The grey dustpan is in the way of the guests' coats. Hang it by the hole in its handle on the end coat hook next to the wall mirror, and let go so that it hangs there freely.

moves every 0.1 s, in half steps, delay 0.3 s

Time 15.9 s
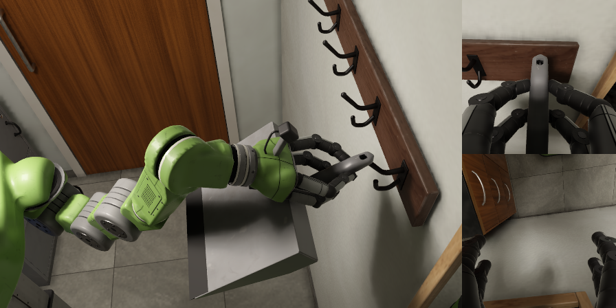C552 R524761289500600500502500600126t518426647i518574647m482574647r482426647e449721291 L526642347591540512512502401015t519515645i518484645m482494643r482504643e427679360

L501508504i502543471
L503508505i502543471
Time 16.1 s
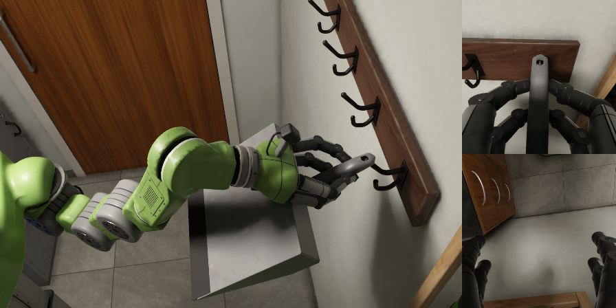C552 R524760289500600500502500600126t518426647i518574647m482574647r482426647e449720290 L527643348591540512512502401015t519515645i518485645m482494643r482504643e428680360

L503510505i502543471
L503510505i502543471
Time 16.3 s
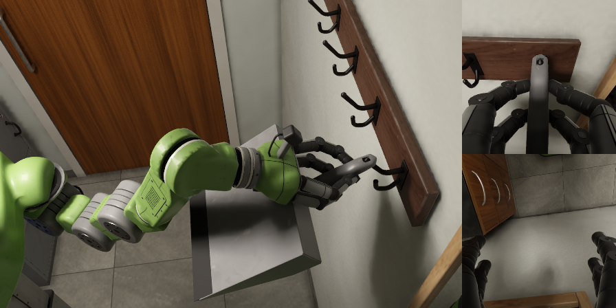C552 R524760289500600500502500600126t518426647i518574647m482574647r482426647e449721290 L527644348591540512512502401015t519515645i518484645m482494643r482504643e428681360

L503510505i502543471
L501508504i502543471
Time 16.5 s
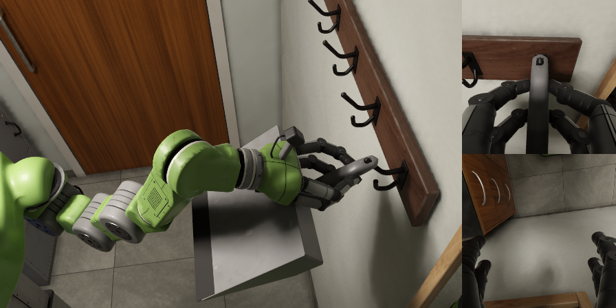C552 R523760289500600500502500600126t518426647i518574647m482574647r482426647e449721290 L528645348591540512512502401015t519515645i518485645m482494643r482504643e429682360

L501506504500500500500i502543471
L501506504i502543471
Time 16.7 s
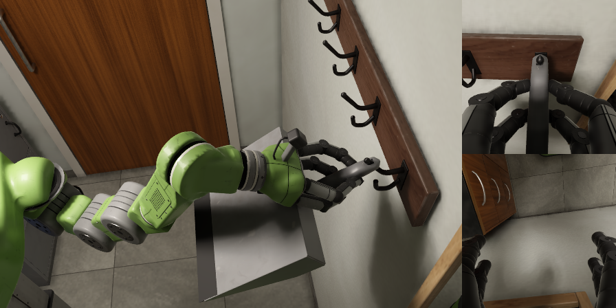C552 R524761289500600500502500600126t518426647i518574647m482574647r482426647e449721291 L529646348591540512512502401015t519515645i518485645m482494643r482504643e430683360

L501508504498500499500i502543471
L501508504498500499500i502543471
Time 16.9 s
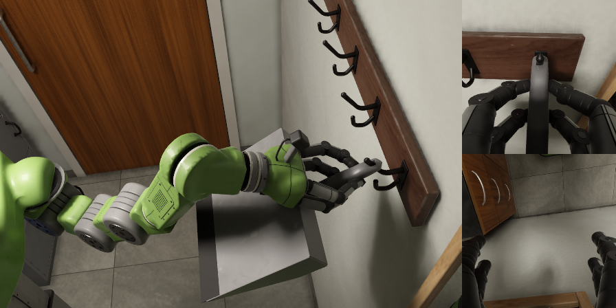C552 R524761289500600500502500600126t518426647i518574647m482574647r482426647e449721291 L530647348591540512512502401015t519515645i518485645m482494643r482504643e430683360

L503510505500500500500i502543471
L503510505500500500500i502543471
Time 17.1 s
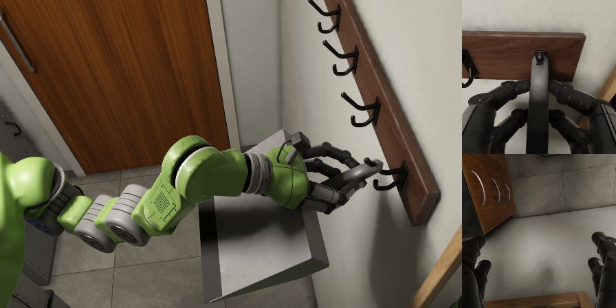C552 R523760289500600500502500600126t518426647i518574647m482574647r482426647e449720290 L531648348591539512512502401015t519515645i518485645m482494643r482504643e431685360

L501508504500500500500i502543471
L499506504i502543471
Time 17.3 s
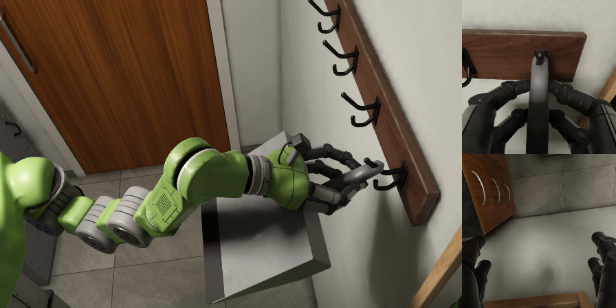C552 R524761289500600500502500600126t518426647i518574647m482574647r482426647e449721290 L531649348592538512512501401015t519515645i518485645m482494643r482504643e431687360

Li502543471
Li502543471
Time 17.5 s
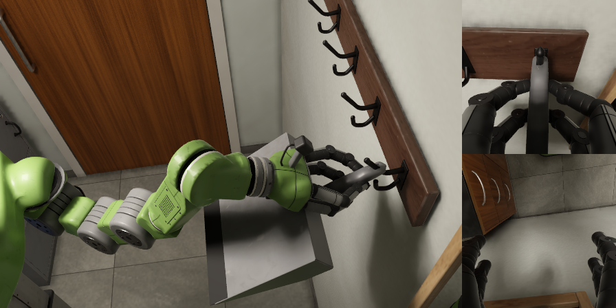C552 R524761289500600500502500600126t518426647i518574647m482574647r482426647e449721291 L532650348592538511512501401015t519515645i518485645m482494643r482504643e432688360

Li503543471
Li503543471
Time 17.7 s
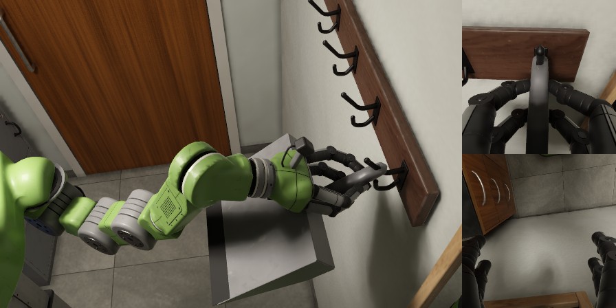C552 R524760289500600500502500600126t518426647i518574647m482574647r482426647e449720290 L533650348592537512512501401015t519515645i518485645m482494643r482504643e432689360

L497502503501500496500t500483492i502527487m500520489r500481489
L499504504500500492500t500498499i500503499m500502499r500498499
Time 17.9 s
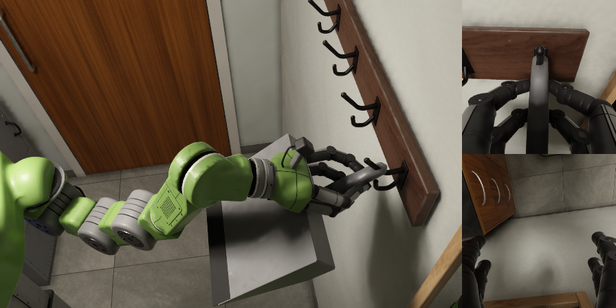C552 R524760289500600500502500600126t518426647i518574647m482574647r482426647e449720290 L533650348592537512512501401015t519515645i518485645m482494643r482504643e432689360

L499504504501500490500t500501500i500499500m500499500r500501500
L497502503501500490500t500501500i500499500
